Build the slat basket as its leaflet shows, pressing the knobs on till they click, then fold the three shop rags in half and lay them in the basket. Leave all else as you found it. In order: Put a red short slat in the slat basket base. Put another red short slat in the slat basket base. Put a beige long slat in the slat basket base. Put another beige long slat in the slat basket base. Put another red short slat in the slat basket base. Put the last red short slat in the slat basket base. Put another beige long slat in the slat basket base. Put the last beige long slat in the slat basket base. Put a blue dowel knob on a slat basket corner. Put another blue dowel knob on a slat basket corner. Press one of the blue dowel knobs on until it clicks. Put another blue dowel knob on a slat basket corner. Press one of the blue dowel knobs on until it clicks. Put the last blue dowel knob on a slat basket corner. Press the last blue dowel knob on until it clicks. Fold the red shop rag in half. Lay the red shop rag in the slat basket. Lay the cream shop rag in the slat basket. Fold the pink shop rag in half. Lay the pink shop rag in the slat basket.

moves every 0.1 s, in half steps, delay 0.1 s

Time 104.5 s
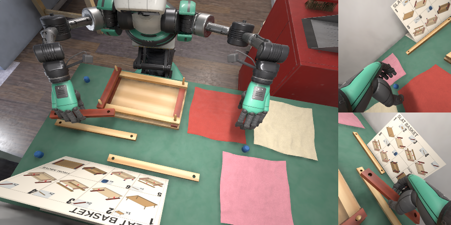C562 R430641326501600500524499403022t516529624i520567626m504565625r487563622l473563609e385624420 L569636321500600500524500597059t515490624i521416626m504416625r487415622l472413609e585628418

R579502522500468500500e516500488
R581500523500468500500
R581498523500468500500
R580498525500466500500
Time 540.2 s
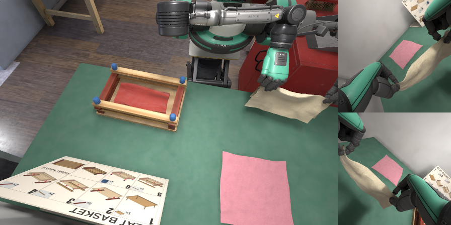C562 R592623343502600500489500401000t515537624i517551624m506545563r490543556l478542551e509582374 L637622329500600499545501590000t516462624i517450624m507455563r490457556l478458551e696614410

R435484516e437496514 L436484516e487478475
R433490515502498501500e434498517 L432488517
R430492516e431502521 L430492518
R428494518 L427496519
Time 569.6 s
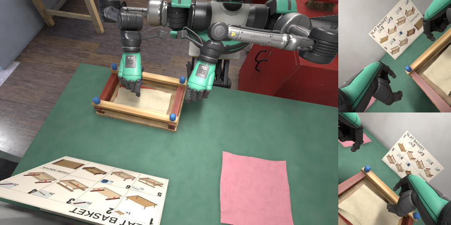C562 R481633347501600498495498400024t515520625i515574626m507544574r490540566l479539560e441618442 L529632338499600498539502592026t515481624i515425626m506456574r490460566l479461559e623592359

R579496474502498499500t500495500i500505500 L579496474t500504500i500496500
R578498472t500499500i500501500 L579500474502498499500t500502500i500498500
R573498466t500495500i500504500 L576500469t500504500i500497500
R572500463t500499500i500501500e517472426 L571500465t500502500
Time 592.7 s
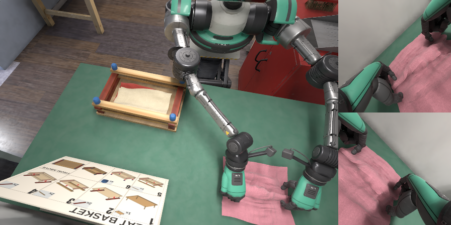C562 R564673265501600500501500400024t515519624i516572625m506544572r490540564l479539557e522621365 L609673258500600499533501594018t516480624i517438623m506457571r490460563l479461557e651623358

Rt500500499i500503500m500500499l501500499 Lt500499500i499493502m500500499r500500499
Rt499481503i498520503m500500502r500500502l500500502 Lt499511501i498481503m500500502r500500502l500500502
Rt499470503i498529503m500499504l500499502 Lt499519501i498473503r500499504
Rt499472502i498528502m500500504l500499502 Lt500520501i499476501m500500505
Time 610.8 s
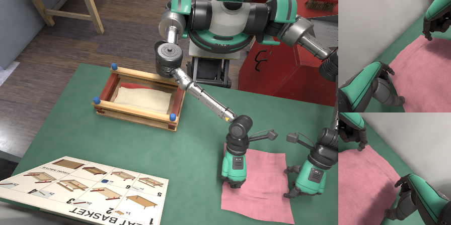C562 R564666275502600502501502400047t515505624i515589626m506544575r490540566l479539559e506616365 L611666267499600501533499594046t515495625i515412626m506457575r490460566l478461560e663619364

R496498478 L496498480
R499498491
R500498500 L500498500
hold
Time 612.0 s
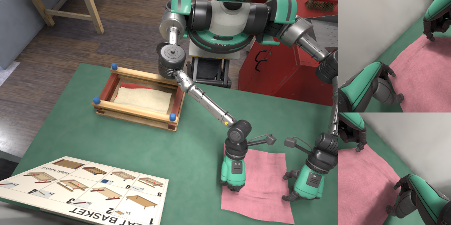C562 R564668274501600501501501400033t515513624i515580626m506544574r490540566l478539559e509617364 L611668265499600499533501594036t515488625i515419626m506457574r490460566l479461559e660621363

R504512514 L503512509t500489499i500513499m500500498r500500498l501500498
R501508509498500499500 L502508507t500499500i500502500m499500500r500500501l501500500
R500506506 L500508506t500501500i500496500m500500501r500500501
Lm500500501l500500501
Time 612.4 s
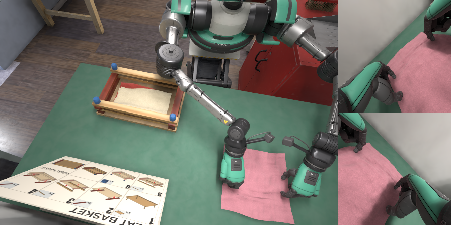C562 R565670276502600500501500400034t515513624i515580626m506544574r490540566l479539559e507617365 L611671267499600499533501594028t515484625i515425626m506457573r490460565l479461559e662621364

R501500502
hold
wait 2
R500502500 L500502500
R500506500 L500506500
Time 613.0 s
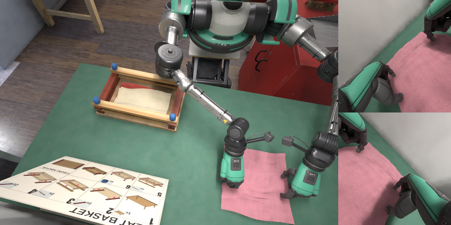C562 R565671276502600500501500400034t515513624i515580626m506544574r490540566l479539559e506617365 L611671267499600499533501594033t515486625i515420626m506457574r490460566l479461560e662621364

R500508500 L499508502
R500510500 L499510502
R499508502 L500508500
R499506502 L500506500
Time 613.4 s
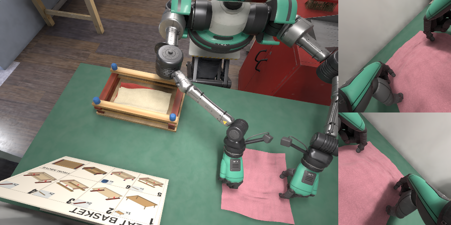C562 R565672276502600500501500400034t515513624i515580626m506544574r490540566l479539559e506618365 L611673267499600499533501594033t515486625i515420626m506457574r490460566l479461560e662622364

L500506500
Rt500499500
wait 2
R500506500t500505500i500494500 Lt500493500i500505500
Rt500511500i500489500 Lt500487500i500511500
Rt500512500i500488500 Li500512500
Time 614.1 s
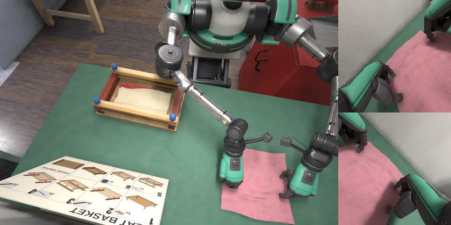C562 R565672276502600500501500400033t515514624i515580626m506544574r490540566l479539559e506618365 L611673267499600499533501594032t515486625i515421626m506457574r490460566l479461560e662622364

Rt500512500i500487500 Lt500500499i500513500
Rt501504499i501493499 Lt501488498i501511498m500500499r500500499l500500499
R499508498t501517496i502482495m500500497r500500498l500500498 Lt502476494i503521494m500500497r500500497l500500497
Rt502527492i504472491r500500497 Lt503468491i504528489m500500497l501500497
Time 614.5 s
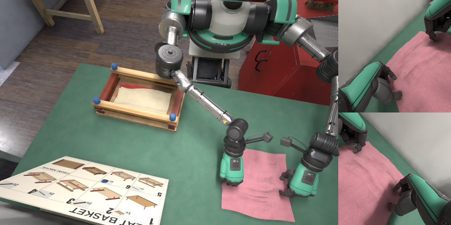C562 R565672276502600500501500400021t515521625i515570626m506544574r490540566l479539559e506618365 L611673267499600499533501594016t515476624i515433625m506457573r490460566l479461559e662622364

Rt503531490i504473490m500500497r500500497l501500497 Lt502475491m500500497r500500497
R499504498499500502500i502485494m500500497r500500497 Lt501484494i502513494m500500497r500500497l501499498
Rt502517494i502488495m500500497r500500497l501501498 L500500500m500500497l500500498
Rt502518494m500500497r500500497l500500498 Lt501486495i502513495m500500497r500500497l500500498
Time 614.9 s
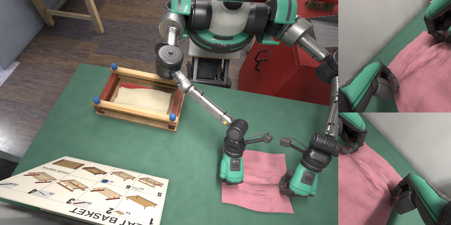C562 R565673276501600500501500400000t516536621i517552621m506544570r490540562l479539556e506618365 L611674267499600499533501594000t516461621i517447621m506457569r490460562l479460556e662622364

Rt502517494i502488495m500500497r500500497l500500498 Lt501490497i502510497m500500497r500500497l500500498
Rt501512496i501492497m500500497l500500498 Lt501495499i501506499m500500497l500499498
Rt500507498i500495499m500500497r500501497l500501498 Lt500497500i500503500m500500497r500499497l500499498
Rt500504500i500498501m500500497l500501498 Lt500499500i500501500m500500497l500499498
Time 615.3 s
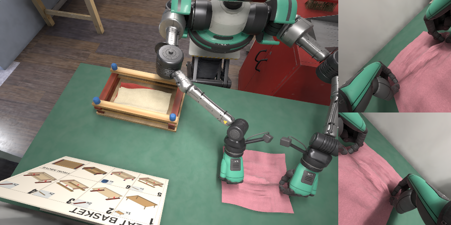C562 R565673276501600500501500400000t516537622i517552622m506544566r490540559l479540553e507618365 L611673267499600499533501594000t516461622i517447623m506456566r490460559l479460553e662622364

Rt500502500i500500501m500500497l500501498 L500502500t500500501i500500501m500499498
Rt500501500i499502501m500501498r499501499l500501499 Lt500501501i500499501m500499500r499498500
Rt500501500m500501501r499502500 Lt500502501i500498501m500500502r499499502l500500502
Rt500500501i500502502m500500503r500501502l500500502 Lm500500504r500500503
R498502499t500499501i500503502m500499504r500500503l501499503 L500500500m500501504r500501503l501501503
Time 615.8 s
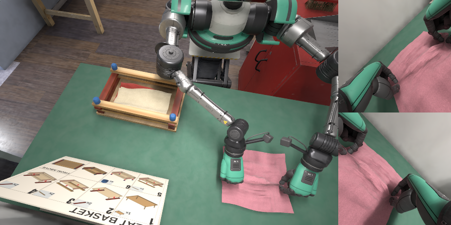C562 R565673276501600500501500400000t515536623i517553623m507545564r490541557l478541552e507618365 L611673267499600499533501594000t516463623i517446624m507456564r490458558l478459552e662622364

Rm500499504r500499503l501499503 Lt500502501i499497501m500500504r500501503l501501503
R498500499i500501500r500499503l501499503 L499498498m500500503
Ri499501500m500500503 Lr500500502l500500502
Rr500500502l500499502 Lm500500502r500500502
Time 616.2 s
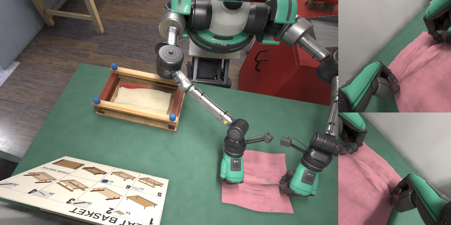C562 R565672276501600500501500400000t516536624i517555625m507544568r490541561l479540555e507618365 L611673267499600499533501594000t515464624i516445624m507456569r490459562l479460556e662622364

Rm500500502r500500502
Rm500500502 Ll500501501
Rl500500501 Lm500500501r500500501
Rt500505499i501495499 Lt500495499i501505499
Rt501514495i503486494m500500498r500500499l501500499 Lt501485495i502514495m500500499r500500499l501499499
Rt502523490i504477489m500500497r500500497l501501498 Lt502476490i504522490m500500497r500500497l501499497
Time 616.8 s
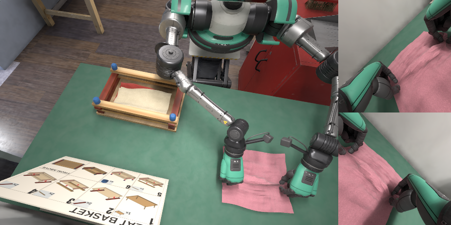C562 R565672276501600500501500400000t516536624i516555625m507544572r490541563l478539557e507618365 L611673267499600499533501594000t516464624i516444625m507456572r490459564l478461558e662622364

Rt502524489i504476488m500500497 Lt503476489i505523489
Rm500500497r500500497l500500498 Lm500500497r500500497
Rm500500497r500500497l500500498 Lt503476489m500500497r500500497l500499498
Rt502524489m500500497l500500498 Lt503475489i505523488m500500497
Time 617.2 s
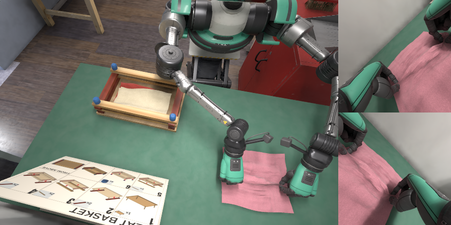C562 R565672276501600500501500400000t516538623i517553624m507544568r490541561l479540555e507618365 L611673267499600499533501594000t516461623i517448624m507456569r490459561l479460555e662622364

Rm500500497r500501497l500501498 Lm500500497r500499497l500499498
Rm500500497l500501498 Lm500500497l500499498
Rt502525489m500501498 Lt503474489i505524488r500499498
Rm500501498r499501499l500501498 Lm500499498r500499499
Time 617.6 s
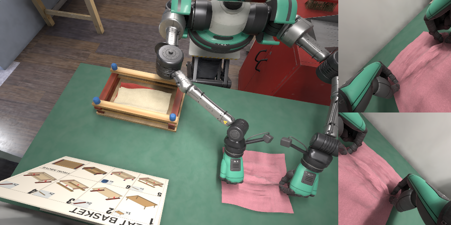C562 R565672276501600500501500400000t516538623i517553624m507544565r490541557l478541552e507618365 L611673267499600499533501594000t516461623i517448624m507456565r490459558l478459552e662622364

Ri504476487l500501499 Lt503474488r500499499l500500499
R499500502r500501499 L499498502i505525487
R499498502 L499496502t503473488r499499499
R500494500 L500492500t503474488
R500492500 L502492501
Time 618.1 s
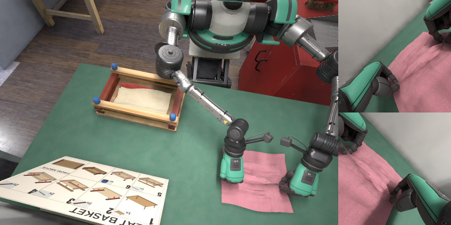C562 R565672276501600500501500400000t516538623i517554624m507545563r490543556l478542551e506618365 L611673267499600499533501594000t515460624i517448625m507455563r490457556l478458551e662622364

R500488500 L500490500
R500486500 L500486500
R500484500 L500484500
R500486500 L502484501
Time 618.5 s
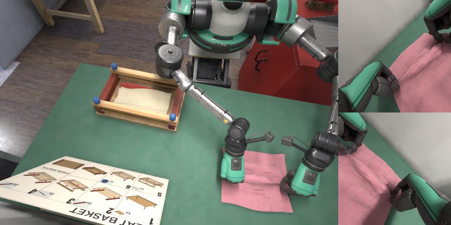C562 R565670276501600500501500400000t516538623i517554624m507545563r490543556l478542551e506617365 L611671267499600499533501594000t515460624i517447625m507455563r489457556l478458551e662621364

R500490500 L502488501
hold
R499498502
hold
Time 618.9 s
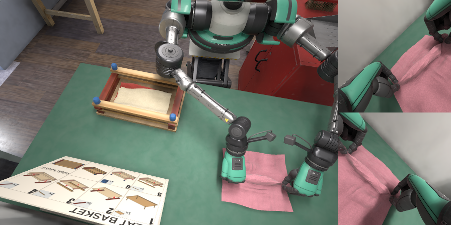C562 R565668276501600500501500400000t516538623i517554624m507545563r490543556l478542551e506616365 L611668267499600499533501594000t515460624i517447625m507455563r489457556l478458551e662620364

hold
R500496500 L499498502
R500494500 L499494502
R499488502 L499488502
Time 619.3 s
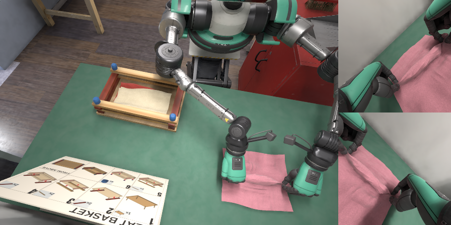C562 R565668276501600500501500400000t516538623i517554624m507545563r490543556l478542551e506616365 L611668267499600499533501594000t515460624i517447625m507455563r489457556l478458551e662620364

R499482502 L499482502
R499476502 L501476502
R501472502 L501470502
R501468504500502500500 L501466502500502500500
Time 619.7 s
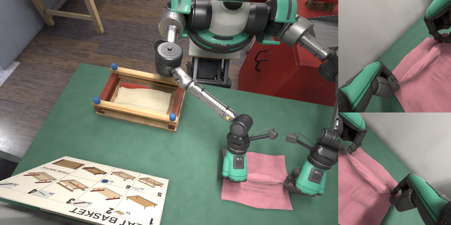C562 R565664276501600500501500400000t516538623i517554624m507545563r490543556l478542551e506615365 L611665267499600499533501594000t515460624i517447625m507455563r489457556l478458551e663619364

R501464504 L499462504
R501460504 L501458504
R501458502 L501456504e500478500
R501458502 L501456504e500476500
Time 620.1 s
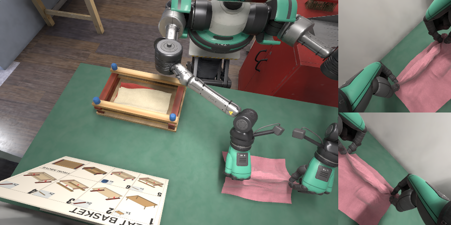C562 R565656277501600500500500400000t516538623i517554624m507545563r490543556l478542551e506612365 L611657268499600499534501594000t515460624i517447625m507455563r489457556l478458551e663617364

R501458504500502500500e501474504 L499458504500502500500
R499458504 L499458504
R499458504 L499456504
R500460506 L500458506
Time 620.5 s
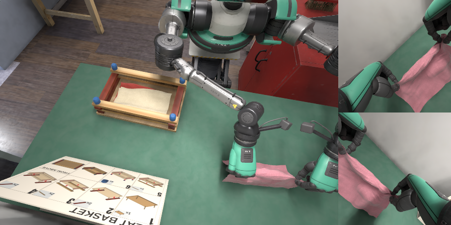C562 R565648278501600500500500400000t516538623i517554624m507545563r490543556l478542551e506607366 L611648269499600499535501594000t515460624i517447625m507455563r489457556l478458551e663612364

R498458508500502500500 L498458508
R495458511 L496456511
R493460517 L493458517500502500500
R489458522 L491458522
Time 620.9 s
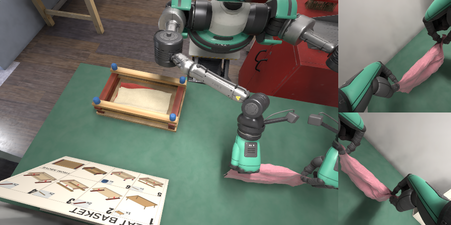C562 R564640280501600500499500400000t516538623i517554624m507545563r490543556l478542551e506604366 L611639271499600499535501594000t515460624i517447625m507455563r489457556l478458551e662610365

R488460526 L488460526
R485460529 L487458529
R484460533 L484458533
R481462536 L481460536
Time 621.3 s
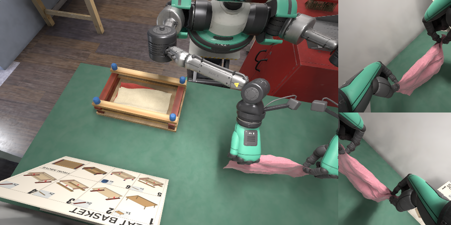C562 R562631285501600499499499400000t516538623i517554624m507545563r490543556l478542551e501600368 L608631276499600499535501593000t515460624i517447625m507455563r489457556l478458551e664607366

R480464538e466476517 L478464537e507478511
R475466540 L477468541
R474470542 L476470543
R471476546 L471476546
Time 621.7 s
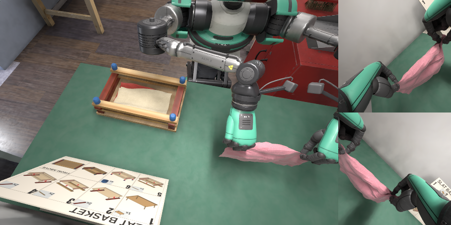C562 R557624293501600499499499400000t516538623i517554624m507545563r490543556l478542551e493596371 L603624284499600499535501593000t515460624i517447625m507455563r489457556l478458551e665603368

R467480546502502499500 L467480546
R463484552 L464484550500502500500
R463488553 L463488553
R460492555 L460490555
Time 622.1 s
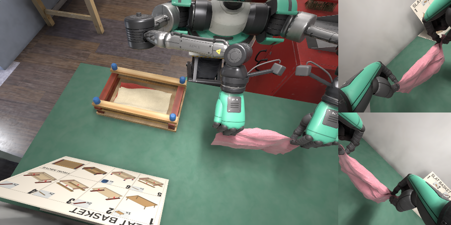C562 R550620303502600500498500400000t516538623i517554624m507545563r490543556l478542551e483595376 L596620294499600499536501593000t515460624i517447625m507455563r489457556l478458551e667601369

R458494556 L458492554
R458494556502502501500e450494539 L458494554e498488501
R460494557e452496540 L458496556501502498500e497484503
R460494557 L460494557
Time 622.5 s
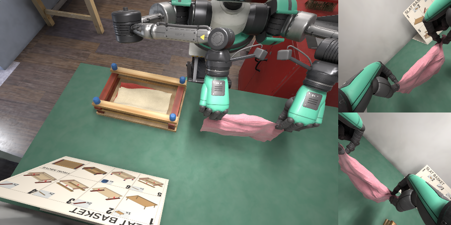C562 R541619315502600499497499400000t516538623i517554624m507545563r490543556l478542551e472595383 L588619305499600499536501593000t515460624i517447625m507455563r489457556l478458551e667599370

R458494556 L458494554500502500500
R458494556502502501500 L456494554
R458494556 L456494554
R456494554 L457494552
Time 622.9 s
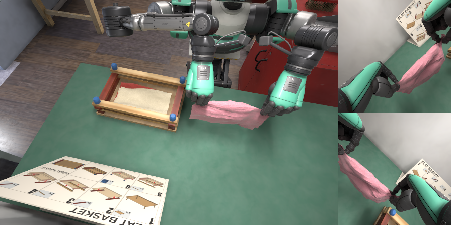C562 R532618326501600500496500400000t516538623i517554624m507545563r490543556l478542551e463596391 L579618317500600498537502593000t515460624i517447625m507455563r489457556l478458551e665597370

R454496549 L456496547500502500500
R454498542 L454498542
R451498537 L451500537e467480490
R448500532 L447500530e466480489
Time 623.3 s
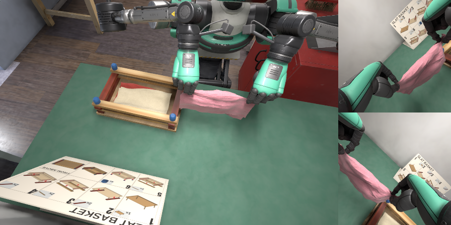C562 R523618336501600500496500400000t516538623i517554624m507545563r490543556l478542551e454599401 L569617326500600498538502592000t515460624i517447625m507455563r489457556l478458551e660594368

R446502527e472514552 L446500525e458482487
R444502520501502498500 L444502520e452484485
R442502518 L444504518500502500500
R442504518 L443504516
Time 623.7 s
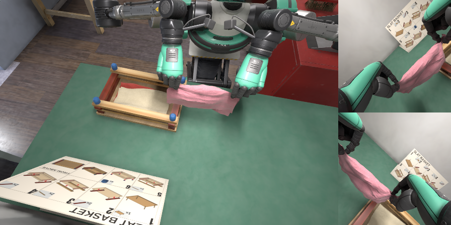C562 R511618341502600500495500400000t516538623i517554624m507545563r490543556l478542551e448603411 L557618331500600499538501592000t515460624i517447625m507455563r489457556l478458551e652590365

R443506516 L443504516
R441504515 L441504515
R441504515502500501500 L443504516
R440504517 L443504516
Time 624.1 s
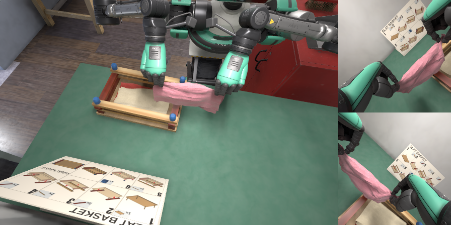C562 R499619344502600500495500400000t516538623i517554624m507545563r490543556l478542551e444607421 L545619334500600499539501592000t515460624i517447625m507455563r489457556l478458551e641588362

R443504516 L443504516e446488498
R443504516 L441504515e448488501
R441504515 L443504514e449488503
R441504515 L443502516e445494502
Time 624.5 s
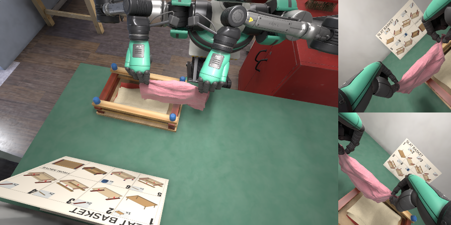C562 R486620347502600500495500400000t516538623i517554624m507545563r490543556l478542551e442612431 L533620337500600499539501592000t515460624i517447625m507455563r489457556l478458551e629586361

R443504516 L443502516e444496504
R443504516 L441504515e444498506
R441504515 L443506516e445498508
R441502515 L443504516500502500500
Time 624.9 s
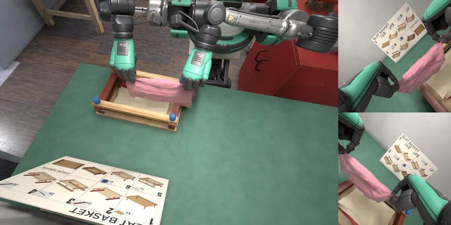C562 R474621350501600500495500400000t516539623i517554624m507545563r490543556l478542551e441615439 L521621340500600499539501592000t515460624i517447625m507455563r489457556l478458551e618585362

R442504518500502500500 L443504516e447490517
R445504517 L443504516e449482524
R445504515 L445502515e451486525
R450504514 L452502513e452498519
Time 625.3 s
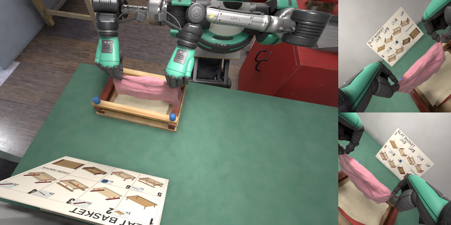C562 R462622353501600500494500400000t516539623i517554624m507545563r490543556l478542551e442618446 L509622344501600499540501592000t515460624i517447625m507455563r489457556l478458551e606583366

R457504512 L459502510e460504515
R466500508 L466500508
R475500507 L475500507
R484500505 L484500505
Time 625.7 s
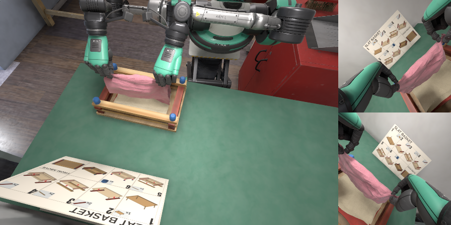C562 R453623355501600500494500400000t516539623i517554624m507545563r490543556l478542551e442619450 L500622346501600499540501592000t515460624i517447625m507455563r489457556l478458551e597583369

R489500503 L489500503
hold
R498500501
hold
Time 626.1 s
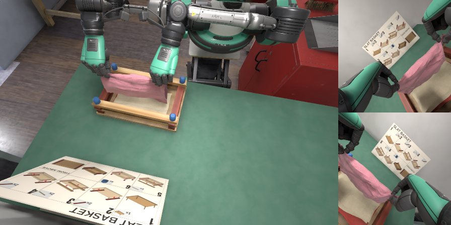C562 R451623356501600500494500400000t516539623i517554624m507545563r490543556l478542551e442620451 L498622346500600499540501592000t515460624i517447625m507455563r489457556l478458551e594584370

hold
hold
hold
hold
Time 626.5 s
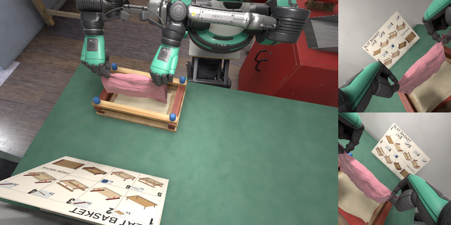C562 R451623356501600500494500400000t516539623i517554624m507545563r490543556l478542551e443620451 L498622346500600499540501592000t515460624i517447625m507455563r489457556l478458551e594584370

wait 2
R501502498 L500502500
R499508496 L499506498
R498514493 L496512493
R497520491 L495514488
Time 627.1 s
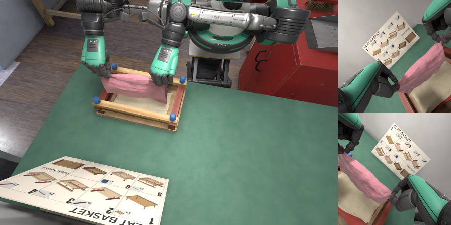C562 R451624356501600500494500400000t516539623i517554624m507545563r490543556l478542551e443620451 L498623346500600499540501592000t515460624i517447625m507455563r489457556l478458551e594584370

R495524488 L496516486
R496524486 L498518487
R495524488 L497518489
R497522489 L495516488
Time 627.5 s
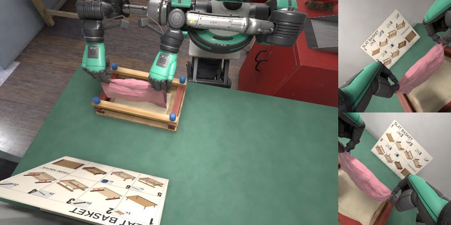C562 R450628353501600500494500400000t516539623i517554624m507545563r490543556l478542551e443620451 L497626343500600499540501592000t515460624i517447625m507455563r489457556l478458551e593586369

R497522491 L497516489
R497520491 L499516491
R497516495 L499514496
R500514500 L500512500
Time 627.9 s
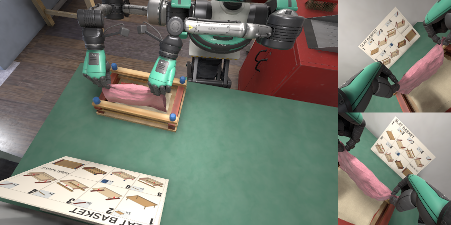C562 R449633351501600500494500400000t516539623i517554624m507545563r490543556l478542551e443620451 L496630341500600499540501592000t515460624i517447625m507455563r489457556l478458551e592588368

R501512502 L501512502
R501510504 L503512505
R501506504 L502512507
R502504507 L503510509e504494501
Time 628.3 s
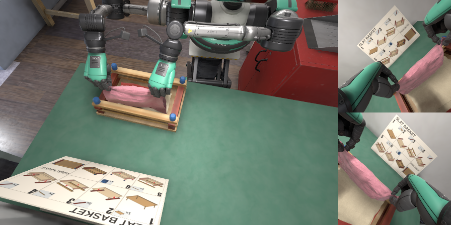C562 R449636351501600500494500400000t516539623i517554624m507545563r490543556l478542551e443620452 L496633341500600499540501592000t515460624i517447625m507455563r489457556l478458551e593589368

R502502507 L503510511
R502502507 L504508514
R502502507 L504510514
R502502507 L503510511
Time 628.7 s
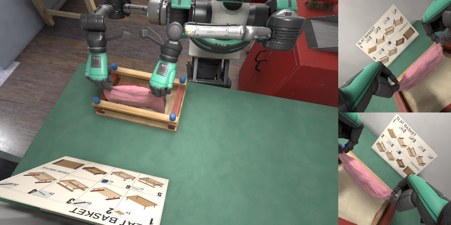C562 R450637352501600500494500400000t516539623i517554624m507545563r490543556l478542551e443621454 L497635343500600499540501592000t515460624i517447625m507455563r489457556l478458551e593589368

R501502504 L502510507
R499502502 L501510502
R499504502 L501510498
L498510493
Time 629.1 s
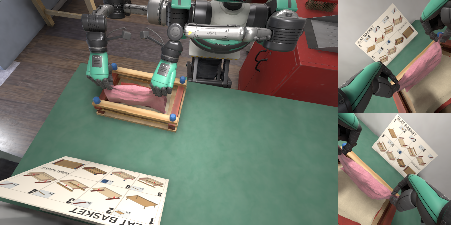C562 R450637353501600500494500400000t516539623i517554624m507545563r490543556l478542551e443621455 L497637345500600499540501592000t515460624i517447625m507455563r489457556l478458551e594589367

R502502501 L498506493
L499504498
R500500500 L500502500
hold
